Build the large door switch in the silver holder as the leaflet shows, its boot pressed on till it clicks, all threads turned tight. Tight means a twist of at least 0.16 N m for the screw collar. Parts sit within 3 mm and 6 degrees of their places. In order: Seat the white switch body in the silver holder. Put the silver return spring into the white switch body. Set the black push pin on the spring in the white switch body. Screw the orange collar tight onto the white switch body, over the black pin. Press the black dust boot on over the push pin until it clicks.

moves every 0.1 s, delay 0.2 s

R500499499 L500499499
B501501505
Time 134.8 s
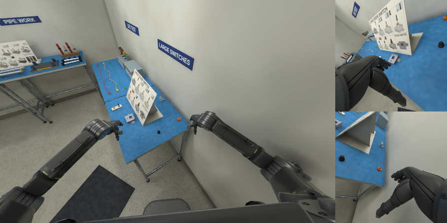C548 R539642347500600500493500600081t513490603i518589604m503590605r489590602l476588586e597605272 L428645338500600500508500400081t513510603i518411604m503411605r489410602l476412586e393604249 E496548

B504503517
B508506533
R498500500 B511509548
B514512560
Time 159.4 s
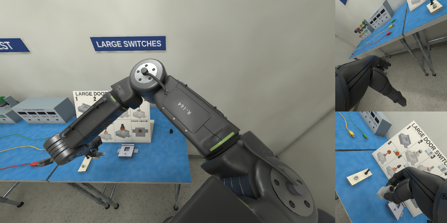C540 R420612313501600500466500594014t512525605i519552605m506551606r491536547l482535543e487536319 L364634238501600500562499422081t513510603i518411604m503411605r489410602l476412586e387549159 E462540

hold
L506495486
L505497487
hold
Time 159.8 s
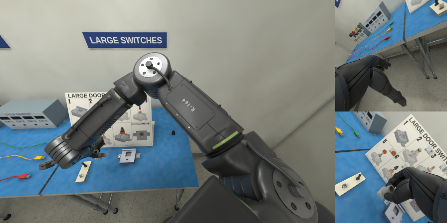C541 R426611308500600500466500594014t512525605i519552605m505551605r491536547l482535543e495532313 L369633235501600499562499421081t513510603i518411604m503410605r489410602l476412586e393544152 E462540

Rt502514495 L499502493
hold
hold
hold
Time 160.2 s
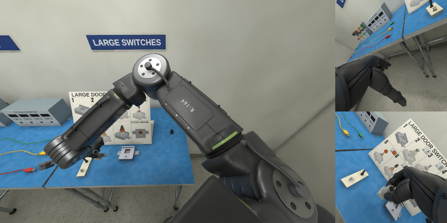C541 R424610311500600501466499594014t512525604i519552605m505551605r491536547l482535543e491534318 L367633236500600500562500421081t513510603i518411604m503410605r489410602l476412586e390545157 E462540

L501501498
hold
hold
R501499496 E504500
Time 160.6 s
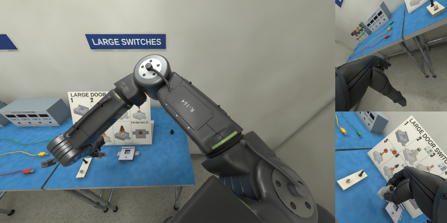C541 R424612311500600500466500594014t513525604i519552605m505551605r491536547l482535543e493534317 L368633236500600499562499421081t513510603i518411604m503410605r489410602l476412586e391545155 E462540

E522500
E551500
E579500
L501500495 E594500
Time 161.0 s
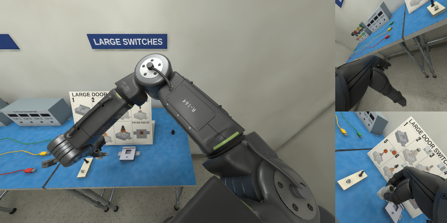C541 R426611312500600500468500595014t513525604i519552605m505551605r491536547l482535543e494533316 L368633239500600500560500420081t513510603i518411604m503410605r489410602l476412586e389545158 E463540

E588500
E562500
hold
R499501499
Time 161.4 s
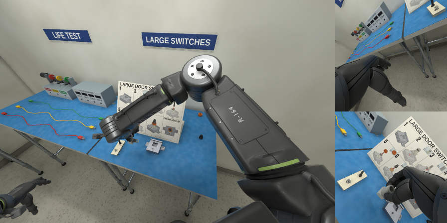C541 R460611332500600500503500600014t513525604i519552605m505551605r491536547l482535543e525533313 L380633284500600500529499404081t513510603i518411604m503410605r489410602l476412586e372545200 E483540

hold
hold
hold
hold
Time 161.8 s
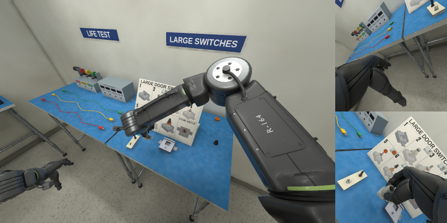C541 R472611336500600500514500599014t513525604i519552605m505551605r491536547l482535543e535533310 L387633297500600499517499402081t513510603i518411604m503410605r489410602l476412586e369545215 E490540

R499507498
R499515498501500499500
R498526498501500498500
R498533498501500498500
R498535498501500498500
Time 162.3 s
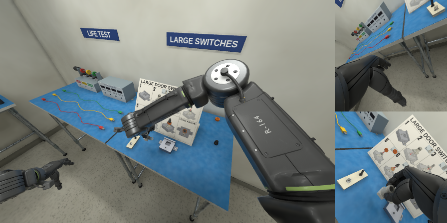C541 R472614336501600501514499599014t513525604i519552605m505551605r491536547l482535543e534535310 L387633297500600499517499402081t513510603i518411604m503410605r489410602l476412586e369545215 E490540

R498533498501500498500e493520503
R498526498501500498500 L499500495
R499520498
R499512498501500499500
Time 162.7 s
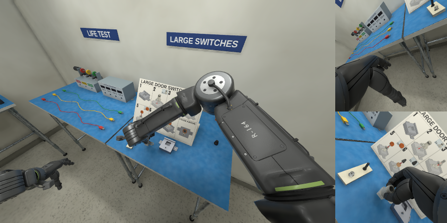C541 R472626336503600501514498599014t513525604i519552605m505551605r491536547l482535543e530542311 L387633297500600499517499402081t513510603i518411604m503410605r489410602l476412586e369545215 E490540

R500507498
hold
R499502498
hold
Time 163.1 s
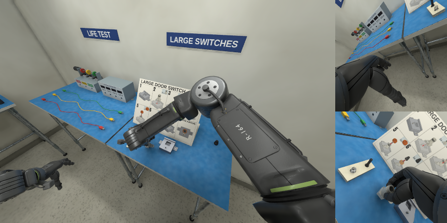C541 R472630336504600502514497599014t513525604i519552605m505551605r491536547l482535543e528545311 L387633297500600499517499402081t513510603i518411604m503410605r489410602l476412586e369545215 E490540

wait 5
R498501498
hold
hold
R499501498
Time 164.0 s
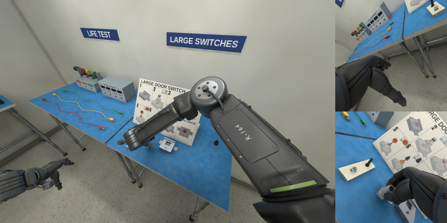C541 R472630336504600502514497599014t513525604i519552605m505551605r491536547l482535543e528546311 L387633297500600499517499402081t513510603i518411604m503410605r489410602l476412586e369545215 E490540

R499501498
hold
R499501498t502512497i500494498m500494498
R499503498t502510498i500495499m500495498
R499506498t501509498i500496499
R499507499t500508498m500496498
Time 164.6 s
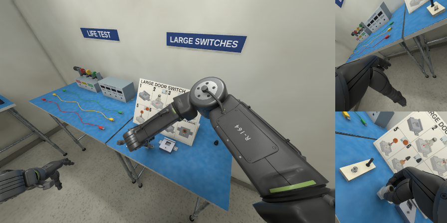C541 R471630336504600502514497599014t513525604i520552605m505551605r491536547l482535543e528546311 L387633297500600499517499402081t513510603i518411604m503410605r489410602l476412586e369545215 E490540

R499506499t500507498
R499505499i499497499r500500501
R499504498m500497499l500500501
R499504498t500507498
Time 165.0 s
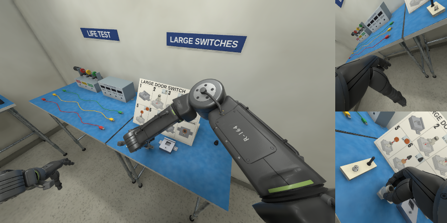C541 R471632336504600502514497599015t513524605i520552605m505551605r491536547l482535543e527547311 L387633297500600499517499402081t513510603i518411604m503410605r489410602l476412586e369545215 E490540

Rt500506499r500500501
R500500499 L498500495
Rl501500501
Rr500500501
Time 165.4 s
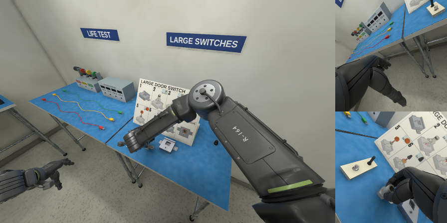C541 R471633336504600502514497599015t513525604i520552605m505551605r491536548l482535544e527548311 L387633297500600500517500402081t513510603i518411604m503410605r489410602l476412586e369545215 E490540

R499501498
hold
hold
R500500498t500504499i500498499m500498499
Rt500501500i500499500m500499500
